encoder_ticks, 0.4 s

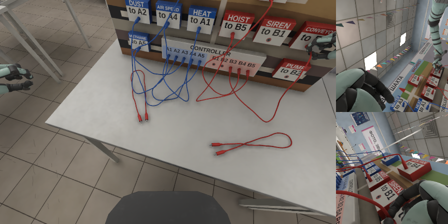R joints 99 92 -119 68 12 75 32, 580 -443 214, 54 45 -71, 32 67 67, 0, tips 16 31 90, 17 44 92, 5 38 53. L joints -6 68 28 116 -40 62 70, 410 308 262, 54 -67 -50, 4 62 -79, 6, tips 15 -26 90, 15 -53 92, 6 -36 62. Torso joints 180. Base. Head 0 46. Camera 172 2 503, 53 0 -85, 0 -100 0
3176,3091,691,2819,2181,2904,2409,0,16,31,90,17,44,92,5,38,53,1983,2816,2362,3362,1590,2757,2845,6,15,-26,90,15,-53,92,6,-36,62,180,0,0,2048,2048,2576

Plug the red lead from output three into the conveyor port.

3168,3074,692,2793,2184,2916,2410,0,17,43,85,18,33,85,5,38,53,1989,2819,2356,3360,1590,2755,2846,7,15,-25,91,15,-53,92,6,-36,62,180,0,0,2048,2048,2576
